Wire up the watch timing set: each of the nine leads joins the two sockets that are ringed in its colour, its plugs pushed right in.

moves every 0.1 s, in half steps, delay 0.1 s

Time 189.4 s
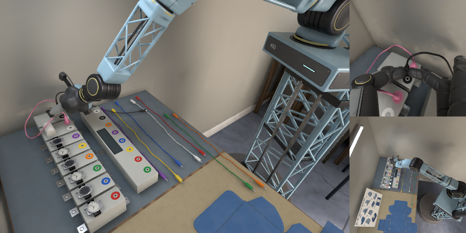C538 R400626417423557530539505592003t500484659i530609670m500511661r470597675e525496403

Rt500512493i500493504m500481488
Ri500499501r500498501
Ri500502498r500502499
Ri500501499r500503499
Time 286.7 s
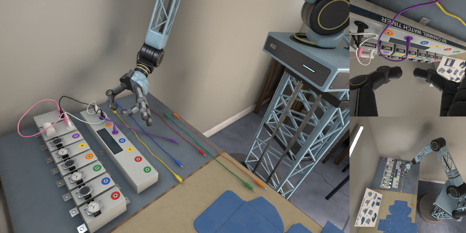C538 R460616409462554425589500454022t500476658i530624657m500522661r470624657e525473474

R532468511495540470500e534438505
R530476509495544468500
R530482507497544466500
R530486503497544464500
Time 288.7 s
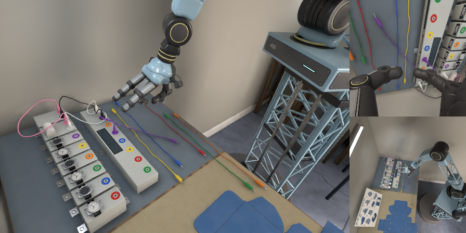C538 R489608411474597496423477440021t500477658i530624657m500521660r470624657e552435424

R520506495507554478500
R520504495507552478500
R518504494507552478500
R520506497507552478500
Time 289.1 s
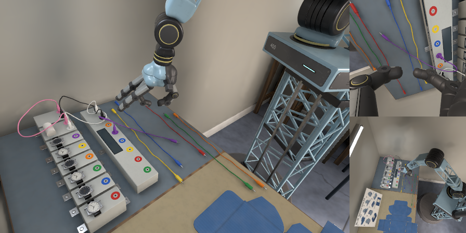C538 R494609410490599506404492473021t500477658i530624657m500521660r470624657e556438407

R520506497509552480500
R520508497509552480500e502538440
R520508497510554482500e499540446
R520510497510554482500e493540456
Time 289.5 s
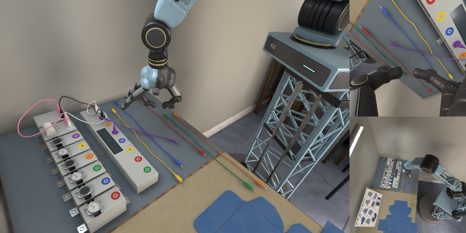C538 R499610409509599511401507512021t500477658i530624657m500521660r470624657e557445395

R520510497510552482500
R518512496510552482500
R520514499510552482500
R520516499510554484500
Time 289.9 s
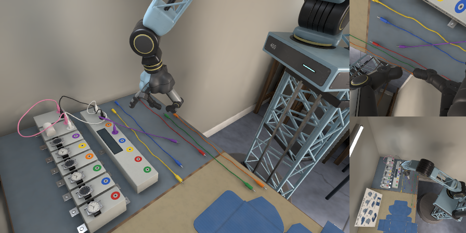C538 R503613408525596512415516550021t500477658i530624657m500521660r470624657e555453387

R520516499512554486500
R520518499514552486500
R518518496516552486500
R518520498516552484500
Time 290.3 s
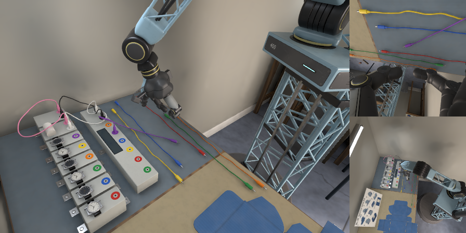C538 R507616407539592508442517580021t500477658i530624657m500521660r470624657e551461384

R516524500514552484500
R516526500514552486500e478548491
R514526500518554488500
R514528498520552489500
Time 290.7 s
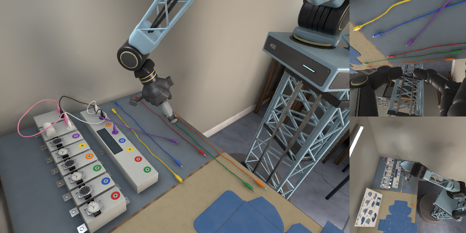C538 R511621407550586502479511597021t500477658i530624657m500521660r470624657e547471382

R512530500520552491500
R510532500520552491500
R508534500522552491500
R506540500520548491500
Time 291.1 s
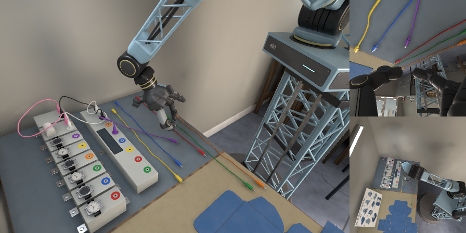C538 R514627407556583494517495598021t500477658i530624657m500521660r470624657e544480380

R506556500514536492500
R504570502508522496500e478564497
R502562500504510498500
R502544500
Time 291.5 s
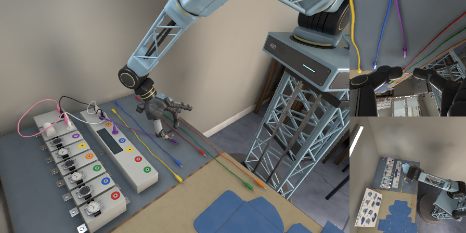C538 R515639407558581489539484591021t500477658i530624657m500521660r470624657e539491380

R500522500
R500508502
hold
hold
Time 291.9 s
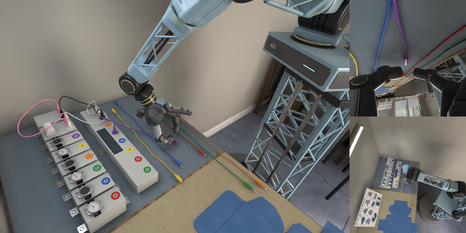C538 R515643407558581489539484591021t500477658i530624657m500521660r470624657e538497380

R500502500
R500506500
R502510500
R502512500500498502500
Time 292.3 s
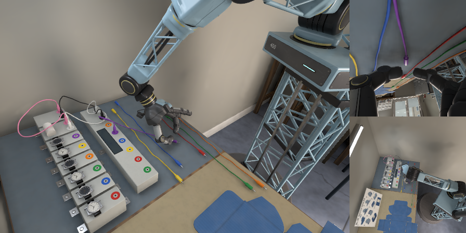C538 R515644407558581489539484591021t500477658i530624657m500521660r470624657e538497380

R502512500
R500510500
R500512500
R500512502
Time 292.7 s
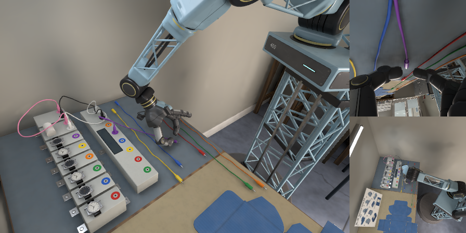C538 R515647407557581489539485591021t500477658i530624657m500521660r470624657e537498380

R500512500
R500510500
R500510500
R500510500
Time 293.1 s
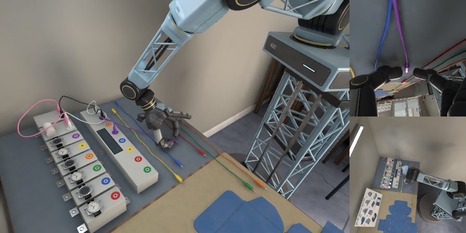C538 R515649407557581490539484591021t500477658i530624657m500521660r470624657e537500380

R500508500
R500500500
Rt500499500
hold
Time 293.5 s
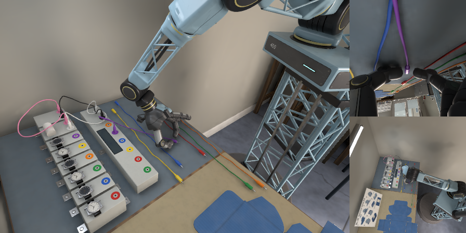C538 R515650407557581489539485591021t500477658i530624657m500521660r470624657e536501380

Rt500499500
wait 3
Rt500503501m500496500
R500502500t500505500m500495500
Rm500495500
Rt500504500m500495500
R500502500t500503500m500495500
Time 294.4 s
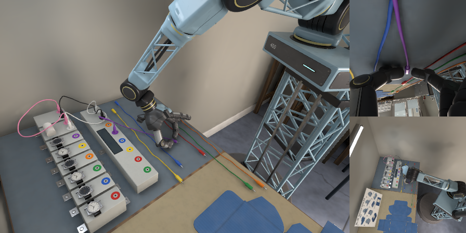C538 R515650407557581489539485591013t500481658i530624657m500517660r470624657e536501380

R502504500t500503500m500495500
Rt500503500m500495500
R502502502t500503501m500495500
Rt500499500m500499499
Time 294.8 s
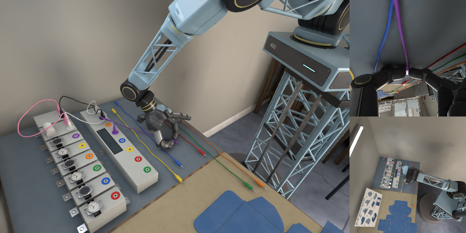C538 R515650407557581489539485591005t500484657i530624657m500512661r470624657e536501380

Rt500500499i500499502m500496497r500498502
Rt500504497i500497503m500491494r500494505
R500496500t500510494i500494505m500482488r500493506
R500486500t500517490i500493506m500472480r500492506
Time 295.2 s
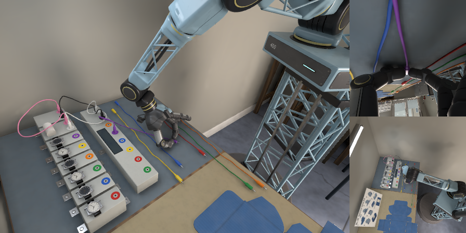C538 R515650407557581489539485591005t500483657i530623658m500511660r470621660e536501380

R500468500t500518488i500492506m500472479r500492506
R498450500502498500500t500517490i500492506m500475483r500492506
R492426498514488498500t500514492i500492506m500480488r500492505
R484408494530478499500t500512493i500492505m500483490r500492505e564466432
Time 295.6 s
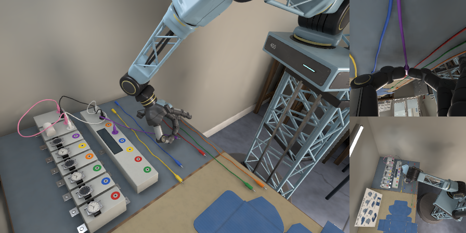C538 R515643407557581491538484591004t500483658i530614666m500511660r470612667e538496380

R468406487540470503500t500513492i500492505m500480487r500492505e580480412
R454418485542466509500t500515490i500492505m500476484r500492505e580500412
R442438486542466513500t500517489i500492505m500473481r500492505
R434456484542466519500t500519487i500492504m500471478r500493504
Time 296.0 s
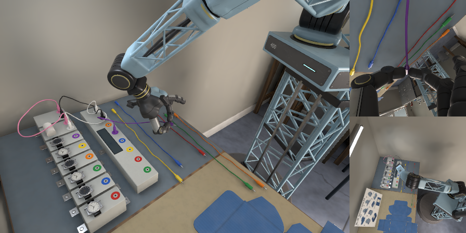C538 R507624405552582524520461590004t500484658i530605672m500511661r470602673e552491365

R430468482537466527500t500521485i500494503m500468475
R428478484531466535500i500496502r500498501
R428486486525468539500i500496502
R430490486523468541500r500499500
